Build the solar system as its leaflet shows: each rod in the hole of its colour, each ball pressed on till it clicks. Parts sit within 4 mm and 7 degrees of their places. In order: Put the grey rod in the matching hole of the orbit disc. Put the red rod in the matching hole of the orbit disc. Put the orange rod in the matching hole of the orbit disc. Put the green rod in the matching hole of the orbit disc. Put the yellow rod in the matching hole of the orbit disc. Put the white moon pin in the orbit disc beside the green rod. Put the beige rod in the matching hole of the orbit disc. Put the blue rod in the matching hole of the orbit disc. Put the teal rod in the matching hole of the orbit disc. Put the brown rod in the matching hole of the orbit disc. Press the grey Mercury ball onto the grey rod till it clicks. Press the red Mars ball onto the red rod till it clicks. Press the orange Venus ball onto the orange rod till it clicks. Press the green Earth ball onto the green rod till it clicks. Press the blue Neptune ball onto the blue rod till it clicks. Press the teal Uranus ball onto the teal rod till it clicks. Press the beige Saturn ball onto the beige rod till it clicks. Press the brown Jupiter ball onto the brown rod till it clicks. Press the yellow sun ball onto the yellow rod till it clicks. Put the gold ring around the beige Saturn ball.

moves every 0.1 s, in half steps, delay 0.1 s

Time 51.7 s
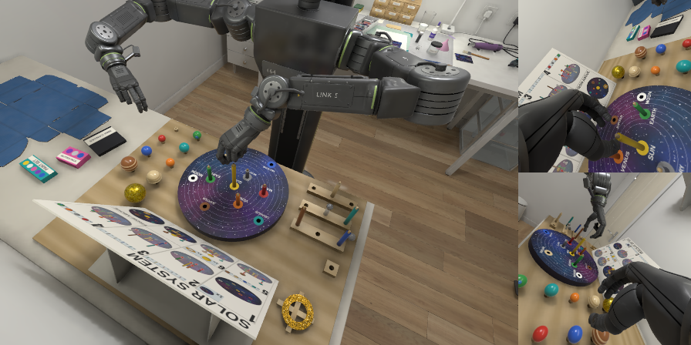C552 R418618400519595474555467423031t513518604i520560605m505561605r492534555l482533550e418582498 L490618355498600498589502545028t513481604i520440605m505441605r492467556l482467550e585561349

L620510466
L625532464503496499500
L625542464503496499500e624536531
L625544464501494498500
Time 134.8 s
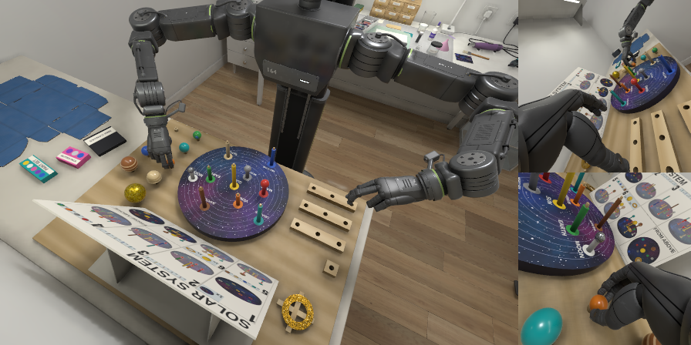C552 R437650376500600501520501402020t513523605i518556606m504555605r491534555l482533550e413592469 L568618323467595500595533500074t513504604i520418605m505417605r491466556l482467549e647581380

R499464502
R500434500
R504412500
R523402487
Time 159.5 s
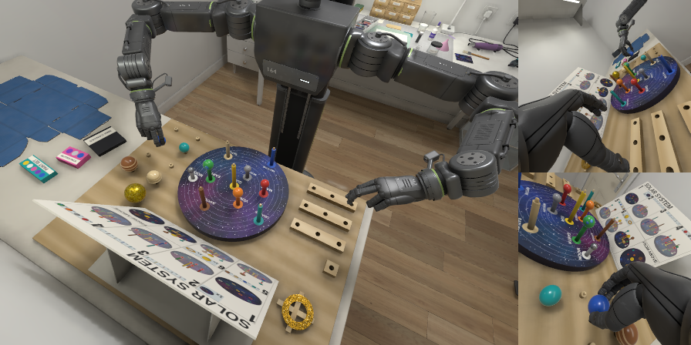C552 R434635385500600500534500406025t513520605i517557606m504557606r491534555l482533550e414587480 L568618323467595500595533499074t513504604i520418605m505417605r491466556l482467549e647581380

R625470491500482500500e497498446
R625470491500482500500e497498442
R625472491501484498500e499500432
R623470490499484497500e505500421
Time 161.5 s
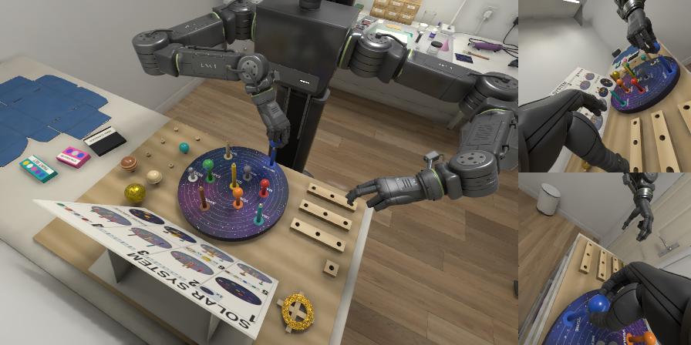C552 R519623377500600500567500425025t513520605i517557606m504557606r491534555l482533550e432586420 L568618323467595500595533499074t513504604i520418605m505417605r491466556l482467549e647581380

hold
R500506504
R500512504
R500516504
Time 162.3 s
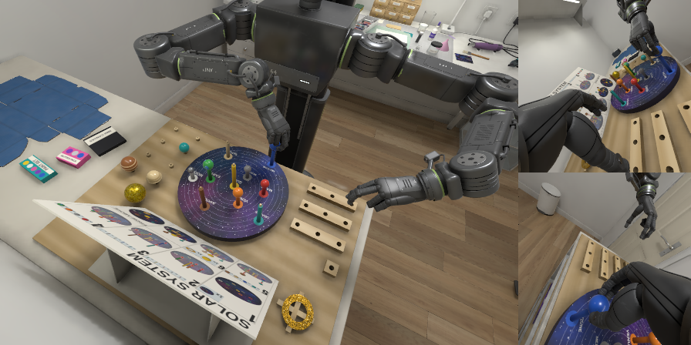C552 R519627377500600500567500425025t513520605i517557606m504557606r491534555l482533550e432589420 L568618323467595500595533500074t513504604i520418605m505417605r491466556l482467549e647581380

hold
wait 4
R498500504
hold
hold
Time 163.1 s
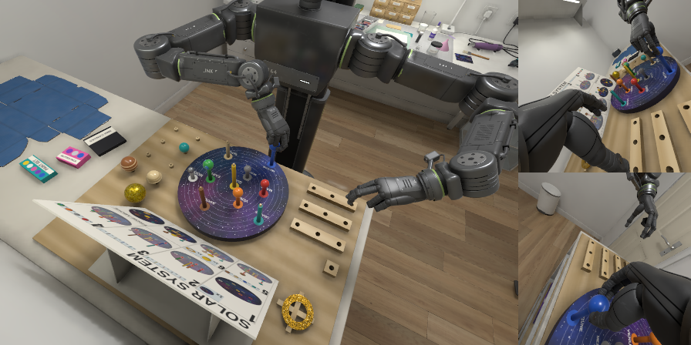C552 R519627377500600500567500425025t513520605i517557606m504557605r491534555l482533550e432589420 L568618323467595500595533500074t513504604i520418605m505417605r491466556l482467549e647581380

hold
Rt501512497i502494498m501496498
Rt502521494i502489497m501491497r500500498l500500498
R499502502t502529490i500486496m501487495l501500498
Ri499486496r500500497
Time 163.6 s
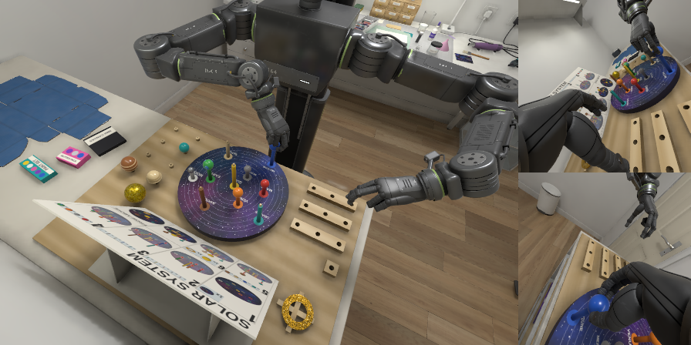C552 R519627378500600500567500425025t513520605i519556606m505558605r491534555l482533550e432589420 L568618323467595500595533500074t513504604i520418605m505417605r491466556l482467549e647581380

R498504504t503529489i498485495m500486494l501500498
R498510504t504531488i498484495m499485494r500500498
R498516504r500500498l500500498
R499522502r500500498l500500498
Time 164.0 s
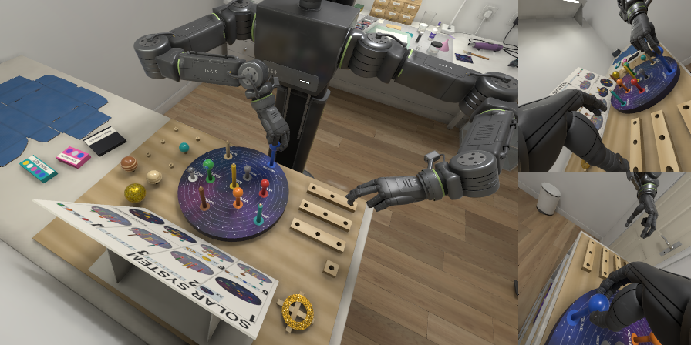C552 R519627378500600500567500425023t513521605i520556605m506557605r492533552l483533547e432589420 L568618323467595500595533499074t513504604i520418605m505417605r491466556l482467549e647581380

R499524502r500500498
hold
Rt503530488i498486495m500486495r500501498l500501498
hold
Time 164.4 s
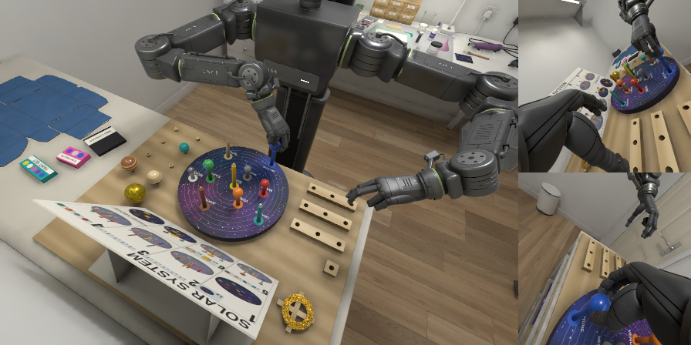C552 R519628378500600499567499425023t513521605i521556605m505557605r492533550l482533545e432590420 L568618324467594500594533499074t513504604i520418605m505417605r491466556l482467549e647581380

hold
R496510503
R496500503t503531487i497485495r500501499l500501499
R496500503
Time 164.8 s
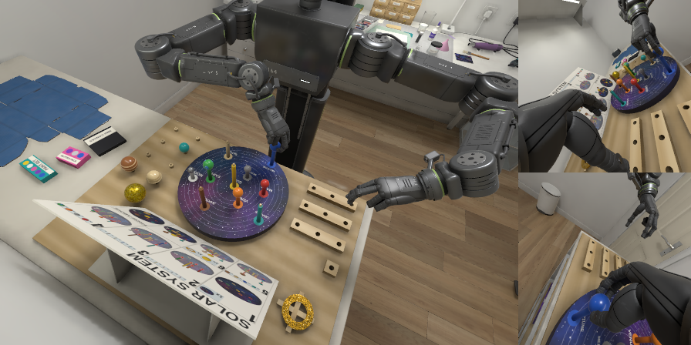C552 R519628378500600499567500425023t512521604i521556605m505558605r492534548l482534543e432590420 L568618323467595500595533499074t513504604i520418605m505417605r491466556l482467549e647581380

hold
hold
R500502504t504530488m500484494r500501499
hold
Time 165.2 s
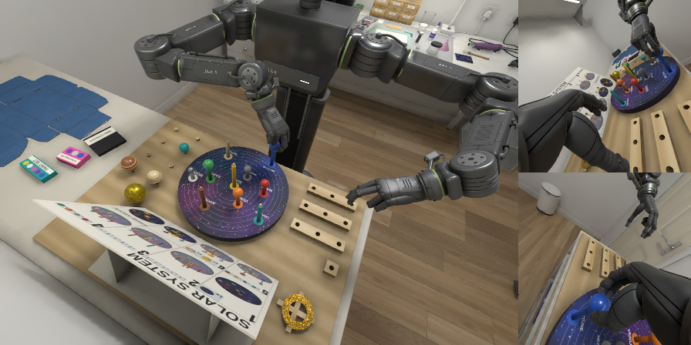C552 R519628378500600500567500425023t512522604i521556605m505558605r492535547l482535543e432590420 L568618323467595500595533500074t513504604i520418605m505417605r491466556l482467549e647581380

Rt503524493i497489497m500488496
Rt501508498i499496499m499496499
Rt500499500i500501500m499500500r500499501
Rm500502500
Rt500499500i500502500m500502500
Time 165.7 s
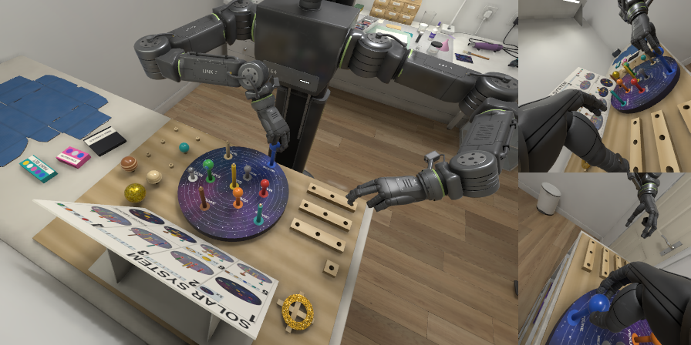C552 R519628378500600500567500425025t512520605i521557605m505558605r492536547l482535542e432590420 L568618323467595500595533500074t513504604i520418605m505417605r491466556l482467549e647581380

Rt500499500i500502500m500503500
Rt500495500i500506500m500505500r500500501l500500501
R499498502t500491500i500509500m500509500r500500503l500499503
Rt500494500i499507500m500506500r500499503l500498505
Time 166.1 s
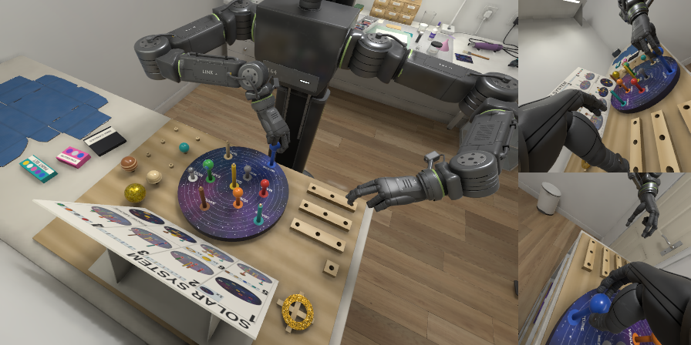C552 R519628378500600500567500425031t512517605i521560605m505562605r492535548l482535543e432590420 L568618323467595500595533500074t513504604i520418605m505417605r491466556l482467549e647581380

Rm500502500r500499506l500499503
hold
Rl501500501
R498496504t501501500
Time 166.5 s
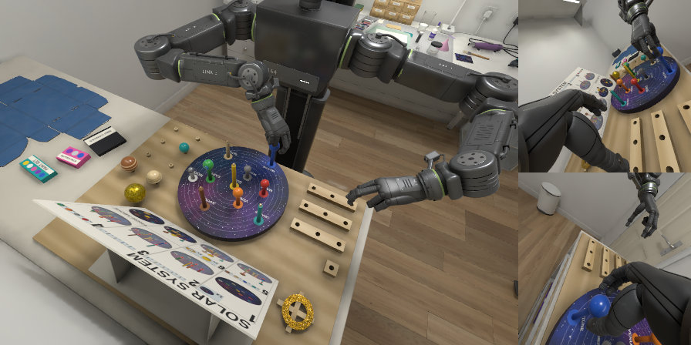C552 R519628378500600500567500425043t512511605i520567605m505568605r492534554l482533547e432590420 L568618323467595500595533500074t513504604i520418605m505417605r491466556l482467549e647581380

R498478504r500500501l500500501
R498454504l500500501
R488430505500502500500l500500501
R473420508500506500500l500500502
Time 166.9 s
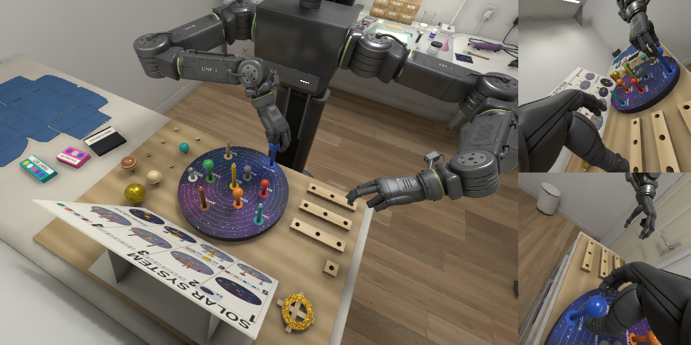C552 R519625378500600500566500425042t513512605i520567605m505567605r492534555l482533548e432588420 L568618323467595500595533500074t513504604i520418605m505417605r491466556l482467549e647581380

R440446516500512500500e462464546
R410482521500518500500e445488575
R388514525500522500500e436504600
R382530526502524501500
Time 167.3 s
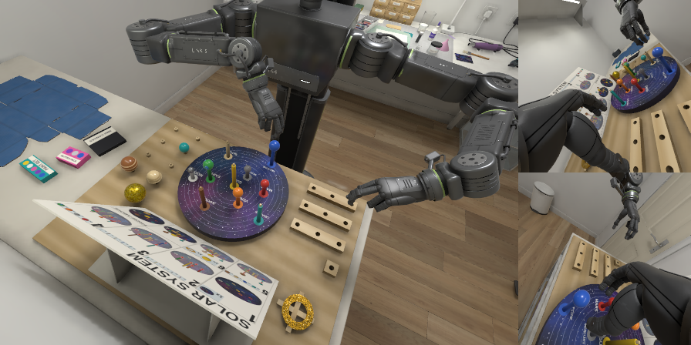C552 R510615379500600499562500421042t513512605i520567605m505567605r492534555l482533550e427582427 L568618323467594500594533499074t513504604i520418605m505417605r491466556l482467549e647581380

R382534526502524501500
R382536526502524501500
R384536527500524500500
R382536526500524500500
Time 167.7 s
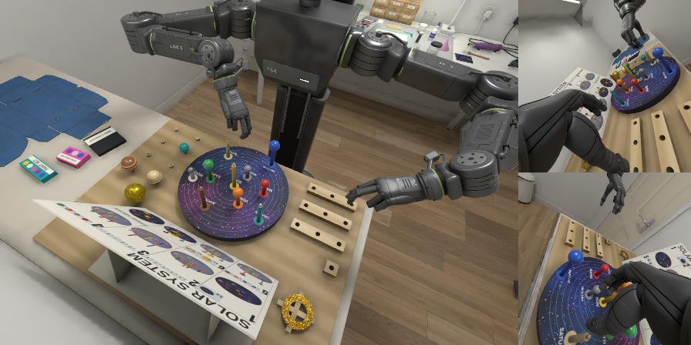C552 R490621383500600500550500413042t513512605i520567605m505567605r492534555l482533550e417585447 L568618323467594500594533500074t513504604i520418605m505417605r491466556l482467549e647581380

R382536526500524500500
R382534526502524501500
R382534526501524503500
R385536526501524503500
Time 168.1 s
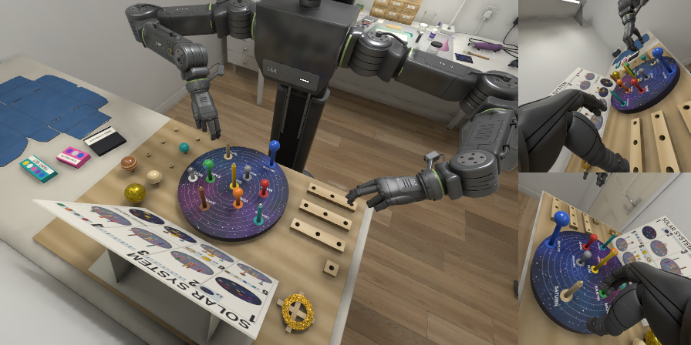C552 R469627388501600500537500407042t513512605i520567605m505567605r492534555l482533550e413586468 L568618323467594500594533500074t513504604i520418605m505417605r491466556l482467549e647581380

R393546523499522502500
R406556521500520500500
R435562516500514500500
R466560509
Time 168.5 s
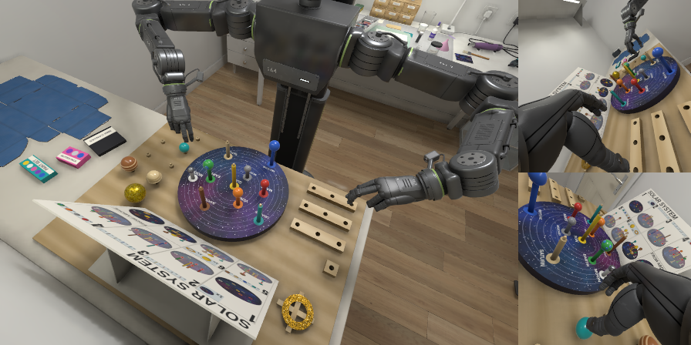C552 R450635391501600500524500403042t513512605i520567605m505567605r492534555l482533550e414586482 L568618323467595500595533499074t513504604i520418605m505417605r491466556l482467549e647581380

R488540505
hold
R501504503
hold
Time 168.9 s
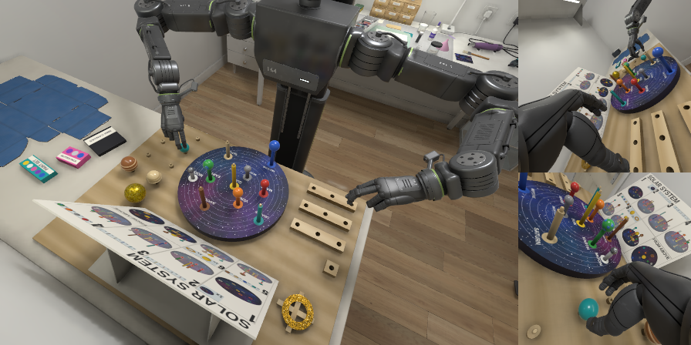C552 R445643392501600500520500402042t513512605i520567605m505567605r492534555l482533550e414588484 L568618323467595500595533500074t513504604i520418605m505417605r491466556l482467549e647581380

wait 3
R502498501
hold
hold
R500498500
hold
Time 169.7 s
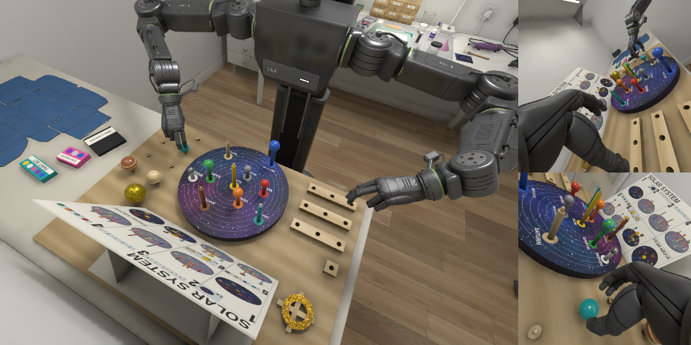C552 R446643392500600500520500402042t513512605i520567605m505567605r492534555l482533550e414588484 L568618323467595500595533499074t513504604i520418605m505417605r491466556l482467549e647581380

hold
hold
R501516503
R503530504
R503538504
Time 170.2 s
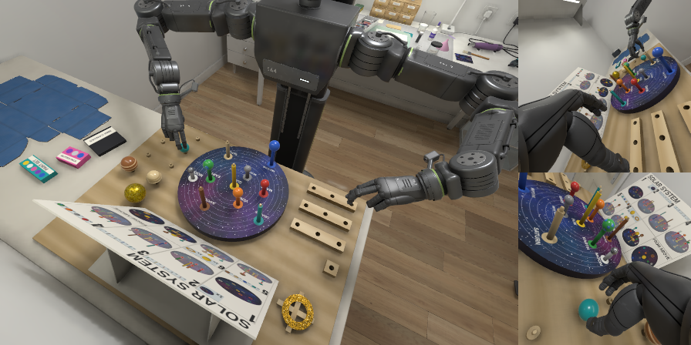C552 R446643392500600500520500402042t513512605i520567605m505567605r492534555l482533550e414588484 L568618323467595500595533499074t513504604i520418605m505417605r491466556l482467549e647581380

R501532503
R499520502
R499510502
hold
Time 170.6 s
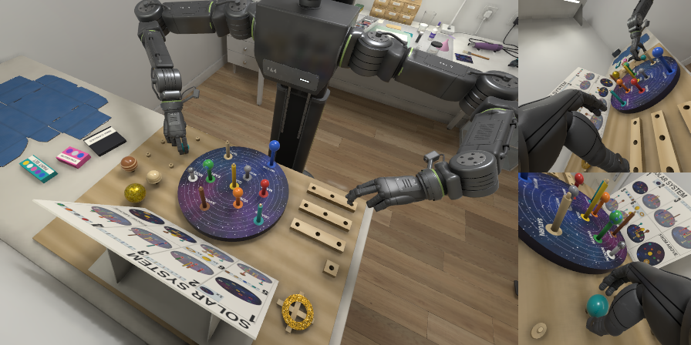C552 R446649392500600500521500402042t513512605i520567605m505567605r492534555l482533550e414590483 L568618323467595500595533500074t513504604i520418605m505417605r491466556l482467549e647581380

hold
hold
Rt501509500i498496500m498496500
hold
Ri498496500m499496500
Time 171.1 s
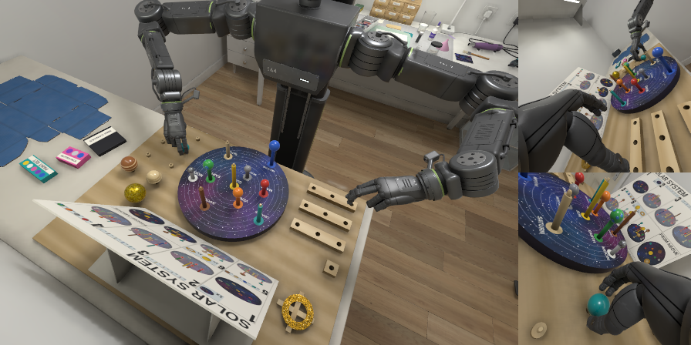C552 R446650392500600500520500402036t513516605i519565605m504565605r492534555l482533550e414590483 L568618323467595500595533500074t513504604i520418605m505417605r491466556l482467549e647581380

Ri499496500m500496500
Rt500503500i500496500m500496500
Rt500504499i500496500m500496500
Ri500496500m500497500
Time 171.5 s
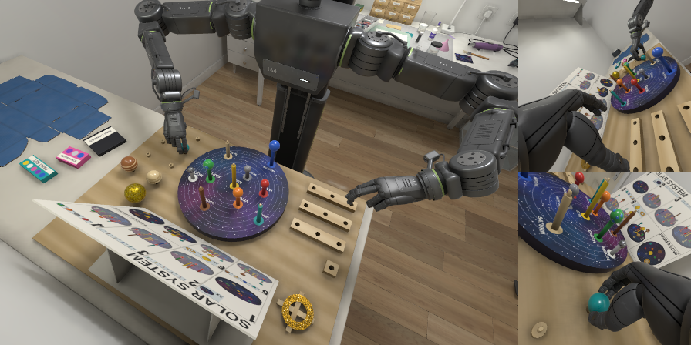C552 R446650392500600500520500402029t514520605i518561606m503560606r492534555l482533550e414590483 L568618323467595500595533499074t513504604i520418605m505417605r491466556l482467549e647581380

Ri499495499m500496499
Ri499495499m501495499
Rt499505499i499494499m501494499
Rt499507499m501495499
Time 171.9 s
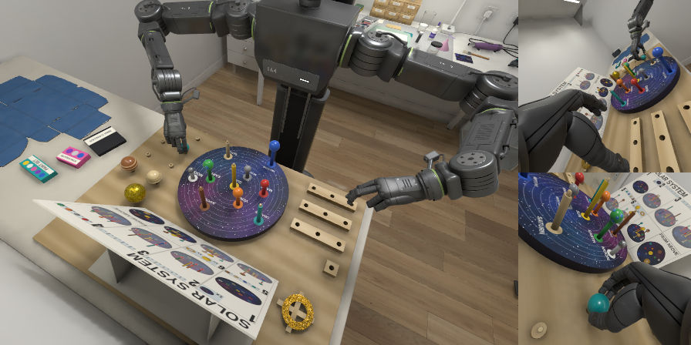C552 R446650392500600500520500402027t514519605i517559605m503558605r492534555l482533550e414590483 L568618323467595500595533499074t513504604i520418605m505417605r491466556l482467549e647581380

Rt499509498i500495499
hold
R501496503
R501480503
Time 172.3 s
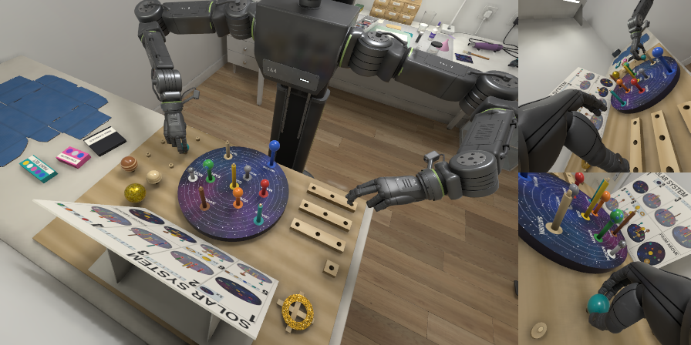C552 R446650392500600500520500402027t513519605i517558605m504557606r492534555l482533550e414590483 L568618323467595500595533500074t513504604i520418605m505417605r491466556l482467549e647581380

R501460503
R499428502
R503404499
R516388486
